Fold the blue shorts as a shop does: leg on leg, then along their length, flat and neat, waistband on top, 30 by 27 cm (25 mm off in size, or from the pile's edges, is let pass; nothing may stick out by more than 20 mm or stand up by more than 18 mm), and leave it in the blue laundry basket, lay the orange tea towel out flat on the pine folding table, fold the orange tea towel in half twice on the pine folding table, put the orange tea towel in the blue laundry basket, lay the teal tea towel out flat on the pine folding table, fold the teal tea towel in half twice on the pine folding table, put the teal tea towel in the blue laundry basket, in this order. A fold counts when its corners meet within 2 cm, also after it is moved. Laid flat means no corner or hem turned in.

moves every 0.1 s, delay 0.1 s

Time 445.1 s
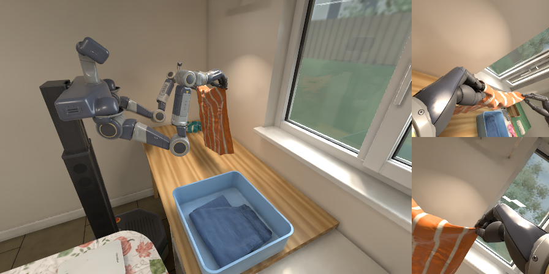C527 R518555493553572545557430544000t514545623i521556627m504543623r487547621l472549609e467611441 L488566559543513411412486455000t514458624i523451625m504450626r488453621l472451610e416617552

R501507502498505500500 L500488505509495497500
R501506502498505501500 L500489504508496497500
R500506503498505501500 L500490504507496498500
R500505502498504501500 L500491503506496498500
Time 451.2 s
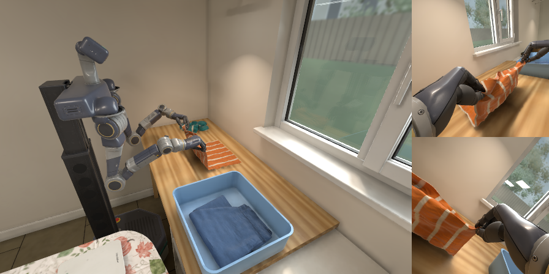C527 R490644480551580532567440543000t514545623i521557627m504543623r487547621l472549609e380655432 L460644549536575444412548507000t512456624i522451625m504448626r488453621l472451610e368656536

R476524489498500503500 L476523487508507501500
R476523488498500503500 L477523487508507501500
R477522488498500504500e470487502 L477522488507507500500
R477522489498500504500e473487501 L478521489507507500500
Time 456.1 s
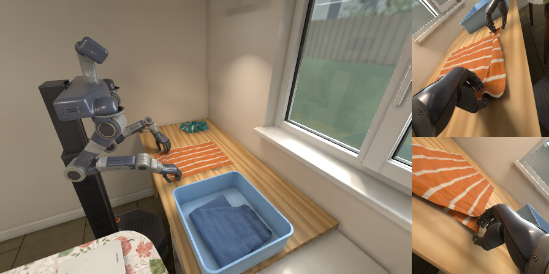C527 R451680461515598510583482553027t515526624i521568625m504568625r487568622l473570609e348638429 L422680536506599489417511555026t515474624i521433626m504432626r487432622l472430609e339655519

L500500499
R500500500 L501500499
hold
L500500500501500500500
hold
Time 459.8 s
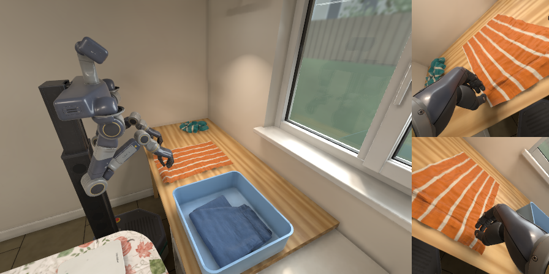C527 R439666474494600501591505542003t515539624i521556625m504556625r487558622l472559609e365647416 L414666526497600495409496460007t515463623i521442625m504441625r487439622l472437609e321649525

R497525499500500500500 L497525498i500497501
R499512499 L498512499
hold
hold
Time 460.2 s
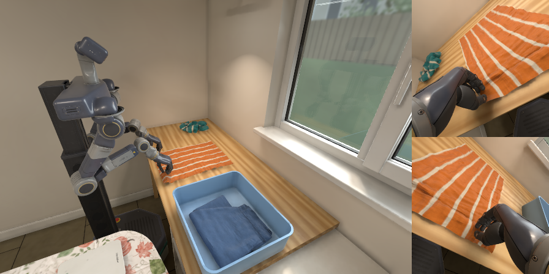C527 R438675474494600501591505542005t515537624i521557626m504557625r487558622l472559609e361645413 L412675525497600495409495459012t515466624i521440625m504440625r487439622l472437609e316646524

hold
L500499500
hold
L501499500
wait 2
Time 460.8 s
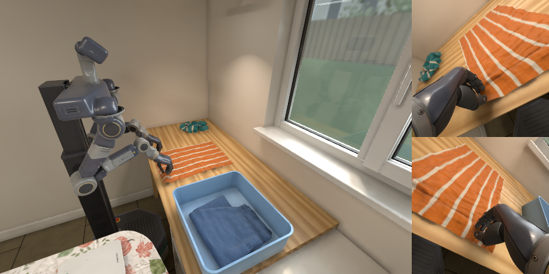C527 R438674474494600501591505542005t515537624i521557626m504557625r487558622l472559609e361645413 L413675525497600495409495459012t515466624i521440625m504439625r487439622l472437609e316647524

hold
R500503500 L499503500
R499509500 L499509500
R499513500 L500513500
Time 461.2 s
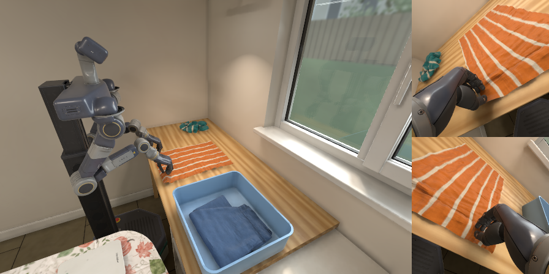C527 R438676474494600501591505542005t515537624i521557626m504557625r487558622l472559609e360644413 L413676525497600495409495459012t515466624i521440625m504439625r487439622l472437609e315646524

R499514500 L500514500
R500514500 L500514500
R500514500 L499514500
R499512500 L500512500
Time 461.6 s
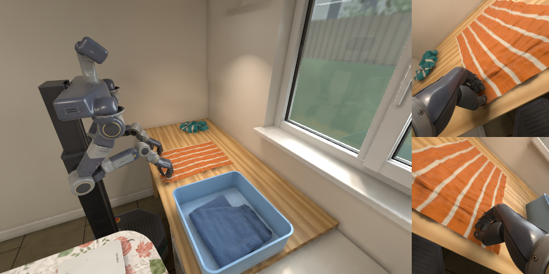C527 R438682474494600502591504542004t515537624i521555625m504556625r487558622l472559609e359643413 L413682526498600495409496459011t515467624i521441625m504441624r487439622l472437609e313645523

R498511499 L498511499
R498509499i500502500 L498509499
R498507499i500503500 L499508500i500498501m500498502
R499506499m500502501 L499507500
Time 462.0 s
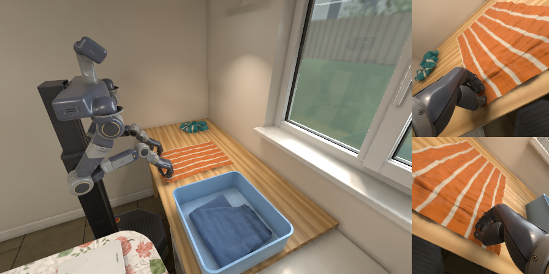C527 R438682474495600502591504542004t515537624i521556625m504556624r487558622l472559609e359643412 L413682526499600495409497459011t515467624i521441625m504441624r487439622l472437609e313645523

R499505499i500502501 L498506499m500497502
Ri500502501m501502502 L498505499i500497501m500497502
R499504499 Li500497501m500497502
Li500497501m500497502
Rt499500500i500503501m500503502
Li500496501m500496502
Lm500496503
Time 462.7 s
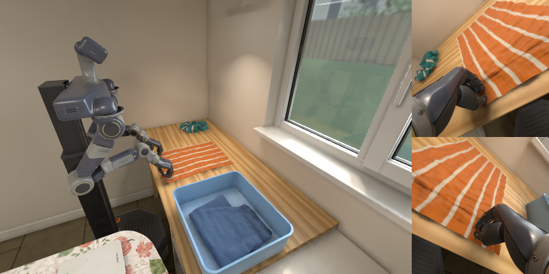C527 R438682474495600502591504542004t515537624i521556625m504556625r487558622l472559609e359643412 L413681525498600495409497459012t515467624i521440625m504440625r487439622l472437609e313645523

R499505500m499503502
Ri500503501m499504502 Lm500496503
Rt500499501
Lm500495503
Ri501503502
R499500499 L498500500
R499490500 L497491500i501498501
R499484500m500503502 L498485499i500501500
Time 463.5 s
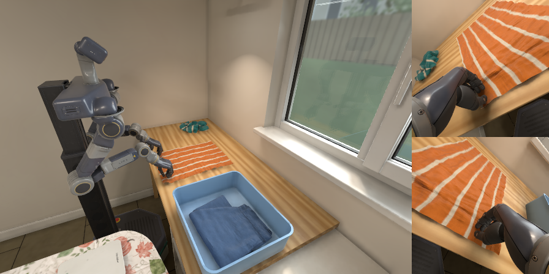C527 R438681474494600501591505542007t515537625i521558627m504559626r487558622l472559609e359643413 L412681525497600495409496459014t515467624i521437626m504438627r487439622l472437609e313645523

R500484498i500499499m500499500 L501484498i500502499m500501499
R503488492t500500499i499498498m500497498 L504488493i500502499m500503498
R507491484 L509492486m500503498
R508495480 L512495483
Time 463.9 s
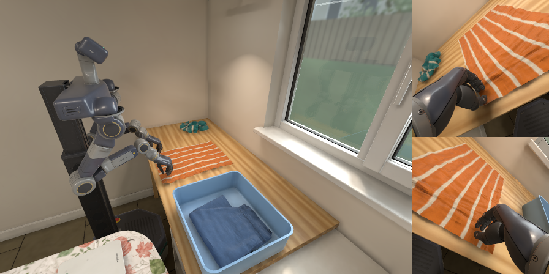C527 R439675472494600501591505542006t515537625i521557625m504558626r487558622l472559609e359644413 L414675523497600495409495459013t515467624i521439625m504438626r487439622l472437609e318648525

R508498480 L512498483m500501499
R508501481 L511501484
R507504482 L510504484
R505504486 L508504488
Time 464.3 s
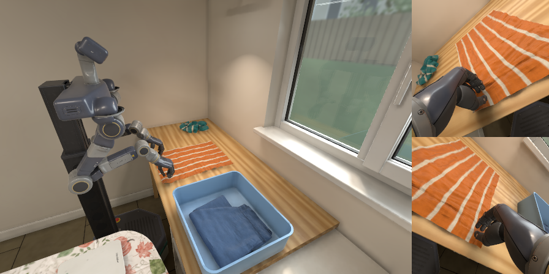C527 R442674463494600501591505542006t515536624i521557625m504557625r487558622l472559609e357642414 L419674516497600495409495459013t515467624i521439625m504439625r487439622l472437609e327652527

R503502493 L503502494
hold
hold
hold
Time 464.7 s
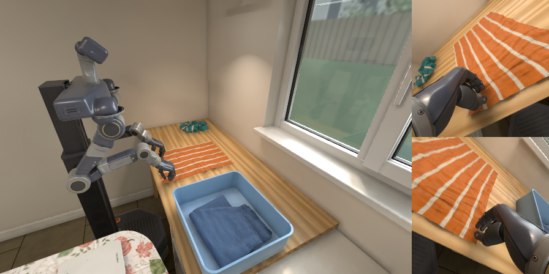C527 R443675460494600501591505542006t515536624i521557625m504557625r487558622l472559609e356642415 L420675513497600495409495459013t515467624i521439625m504439625r487439622l472437609e328653527

hold
R499500500
L500501500
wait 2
L499500500
hold
R500501500 L499501500
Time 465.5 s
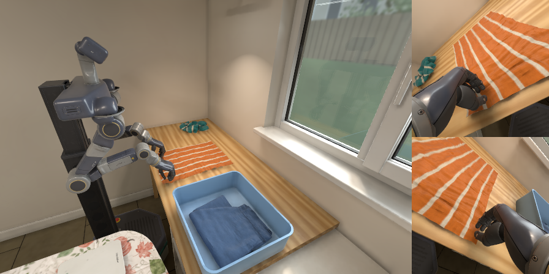C527 R443675460494600501591505542006t515536624i521557625m504557625r487558622l472559609e356642414 L420676513497600495409495459013t515467624i521439625m504439625r487439622l472437609e328653527

R500506500 L500506500
R499511500 L500512500
R499514500 L499514500
R499514501 L499515500
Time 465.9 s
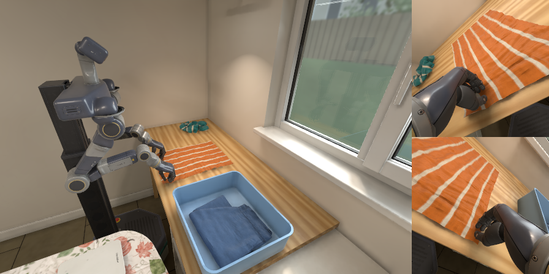C527 R443679460494600501591505542006t515536624i521557625m504557625r487558622l472559609e355641414 L420680513497600495409495459013t515467624i521439625m504439625r487439622l472437609e326652527

R499514501 L500514500
R500513500 L499513500
R499512499i500502501m500502501r500497500l500498500
R499511499t501505499i501500500m500501501r500495500l500496500 L499510500m500498501
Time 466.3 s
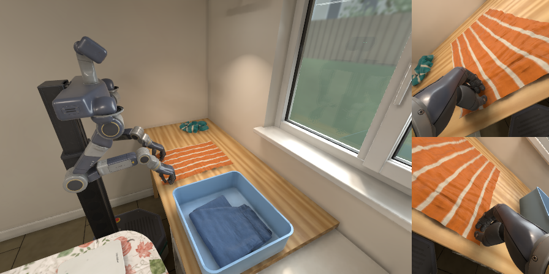C527 R443682460495600502591504542005t515536624i521556624m504556624r487558622l472559609e355640414 L420682513499600495409497459011t515467624i521440625m504441624r487439622l472437609e325651527

R499509499t501509497i500498499m501500500 L499508500t500498499m500499501r500505500l500505500
R499507499 L499506500t500493498i499502499m500500501
R499506499
R499505499t501508498i500498500m500500501 L498505500t500494499
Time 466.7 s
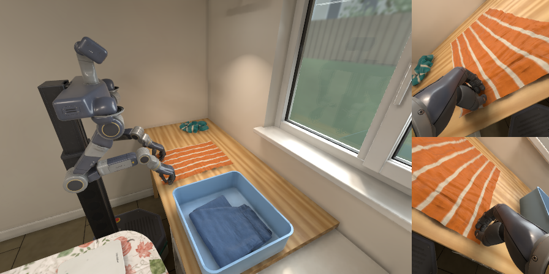C527 R443682460495600502591504542000t515541622i521555624m505555623r487553622l472555609e354640414 L420682514498600495409496459007t515463623i521442624m504442624r487443622l472441609e325651527

Rt501505499i500498500 L498504499i500501500m500499501
Lr500501500
R498505499r500499500l500499500 Li500500501l500501500
R499506499t500501500i500499500 L498505499t500502500r500501500
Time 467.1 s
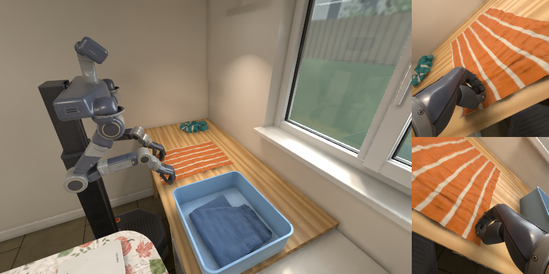C527 R444682460495600502591504542000t515544622i521554624m505554623r487553622l472555609e354640414 L421682514498600495409496459002t515459623i521443624m504443623r487444622l472442609e325651527

Rt501500500 Lt500503501i500499501r500501500
Rt500499501i500501501
Rt500498501i500502501l500499500 Lt500503501i500498501
Rt500497501m499503502
Rm499502502r500499500 Lt500503501r500501500l500501500
Rt500497501
R498504499t500497501 L498503499i500497501
